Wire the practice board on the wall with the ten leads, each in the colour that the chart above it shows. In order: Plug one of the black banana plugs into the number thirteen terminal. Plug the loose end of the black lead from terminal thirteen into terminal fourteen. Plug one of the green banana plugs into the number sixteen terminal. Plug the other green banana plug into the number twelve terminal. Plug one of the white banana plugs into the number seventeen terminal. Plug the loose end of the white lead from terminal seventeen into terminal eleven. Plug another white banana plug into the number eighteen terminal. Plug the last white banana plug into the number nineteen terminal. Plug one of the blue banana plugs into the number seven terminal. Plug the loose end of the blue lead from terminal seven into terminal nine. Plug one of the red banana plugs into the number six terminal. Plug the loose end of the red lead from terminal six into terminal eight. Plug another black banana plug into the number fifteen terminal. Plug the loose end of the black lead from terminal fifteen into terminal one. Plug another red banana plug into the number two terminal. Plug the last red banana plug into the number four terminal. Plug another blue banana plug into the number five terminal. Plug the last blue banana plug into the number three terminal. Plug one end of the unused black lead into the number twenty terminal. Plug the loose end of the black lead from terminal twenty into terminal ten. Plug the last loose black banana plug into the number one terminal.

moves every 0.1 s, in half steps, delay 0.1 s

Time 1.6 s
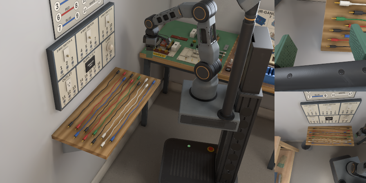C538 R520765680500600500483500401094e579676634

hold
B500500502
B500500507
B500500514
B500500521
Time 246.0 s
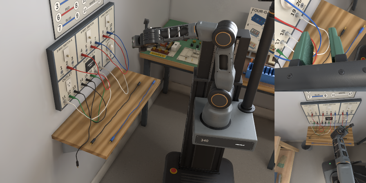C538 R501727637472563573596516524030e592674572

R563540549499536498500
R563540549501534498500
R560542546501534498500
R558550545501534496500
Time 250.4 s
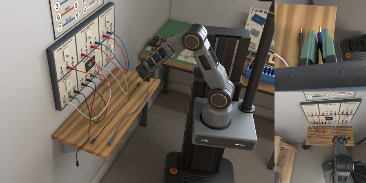C538 R518777643517565574598494483011e564685584

R465452441488466501500
R466450443488466503500
R466448445490466503500
R467446447493466504500
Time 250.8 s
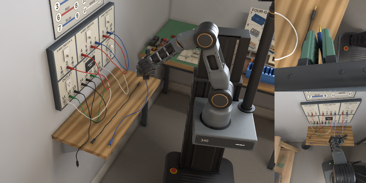C538 R510767630497572570599495509011e575679576

R466444449494464508500
R466442451494464510500
R465438454496466509500
R463436454498466509500
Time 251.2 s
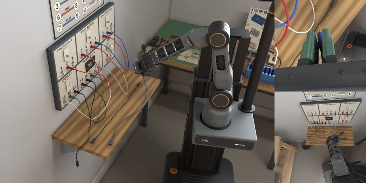C538 R503754619476574563594501535011e587675572

R463434456501466510500
R464432458501466512500
R460430461503466512500
R449430466506466513500
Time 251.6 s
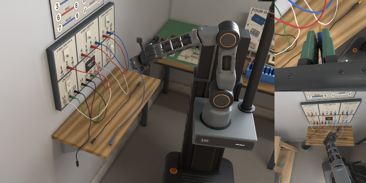C538 R495740609455571554581507558011e595674570

R437432474508466512500
R421436492509468512500
R409442510511472511500
R400456521515474510500
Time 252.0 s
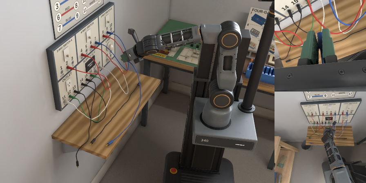C538 R481724603437564544563509577011e594674570

R395472526517476508500
R397492526516478506500
R402508520514480505500
R421516513509488502500
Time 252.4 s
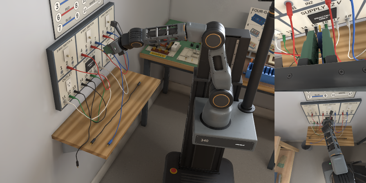C538 R462718608427557538549504587011e578677573

R444516509502496501500
R472510503
R492504502
hold
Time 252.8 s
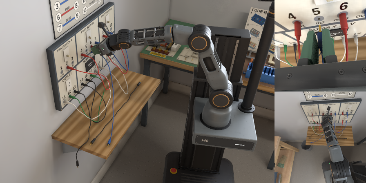C538 R446720610423554535542500591011e567682576

hold
hold
R493502504
R487502506501500498500
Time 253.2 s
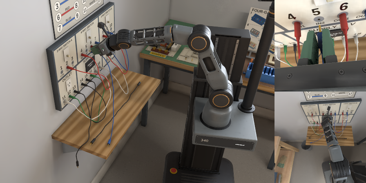C538 R446720610423553535542500591011e567682576

R487502506
R489500505
R489498505
R487500506
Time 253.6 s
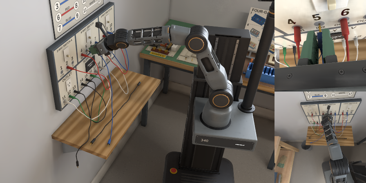C538 R444721611424554536542499591011e564684577

R491500505
hold
hold
R491502505501500502500
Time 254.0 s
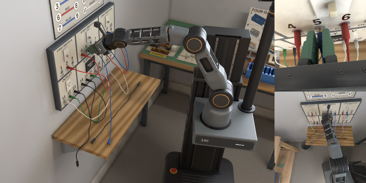C538 R442721612424554535542499591011e562685577

R484502509
R480502510502500501500
R482502509503500503500
R480504510
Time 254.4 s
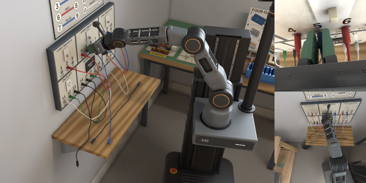C538 R440721613424554536542499591011e560686578

R482504509
R480504510
R478504510
hold
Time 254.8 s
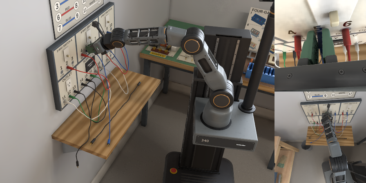C538 R440721613424554536542499591011e559687578

R480504510
R488502508501500504500
R495502503501500502500
R500500500
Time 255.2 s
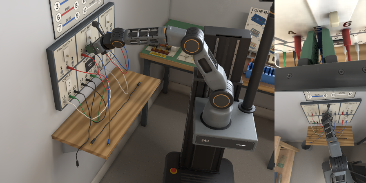C538 R439721613424554536542499591011e559686578

R504500499
R506500498500500500500
hold
hold
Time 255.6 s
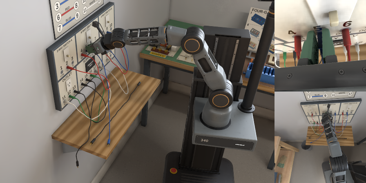C538 R439721613423553535542499591011e560686578

R506500500499502498510
R506500500499502498507
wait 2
R505496497
R522486488
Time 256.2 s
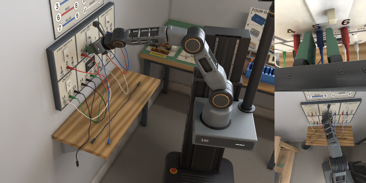C538 R440721613424554536542499591021e561686578

R543472476502498499503
R551468459507488504500
R546476446515480508512
R537484438517474510500
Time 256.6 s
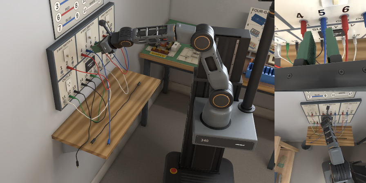C538 R449715606420551534537496593025e569681575

R530490434517472510500
R525494433515470510500
R522498430513468509500
R521504430513468509500
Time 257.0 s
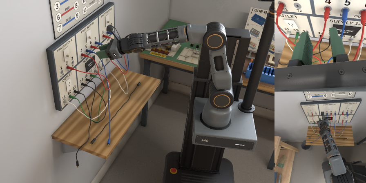C538 R455713592411540521517486598032e581676571

R519510431512468507500
R517518431512468505500
R515522432509466504500
R513528432507464502500
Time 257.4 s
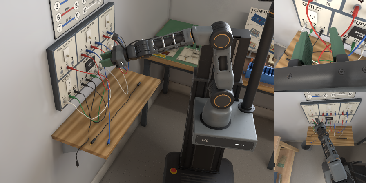C538 R459715577406534502494477597032e587675570

R513534432506464500500
R511538435506466498500
R509540440506466498500
R507542442503464497500
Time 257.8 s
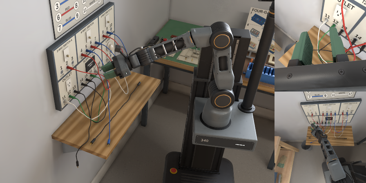C538 R462723562408535479469472591032e587675569

R507542442503464497500
R508542444503466495500
R510542445503466495500
R509544448502466493500
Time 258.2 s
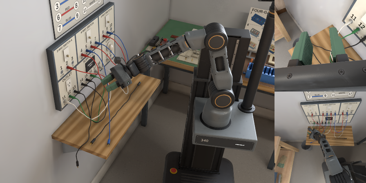C538 R463732550418538457445471579032e581676569

R508548452502466491500
R507554459499466490500
R509558464499466490500
R507560471499466488500
